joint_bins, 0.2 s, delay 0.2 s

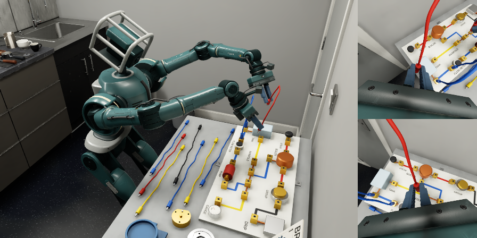R joints 113 18 -99 64 -89 63 15, 673 -60 173, 60 20 -77, 51 -84 18, 12. L joints 116 30 -108 60 -63 60 -22, 676 165 171, 49 -37 -79, -72 -68 -14, 12. Torso joints 278. Base. Camera 756 -1089 844, -32 78 -54, 93 37 -2

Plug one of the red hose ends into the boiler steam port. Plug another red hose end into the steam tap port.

114 109 128 94 120 105 135 1 110 108 136 97 131 108 123 1 128 128 128 128
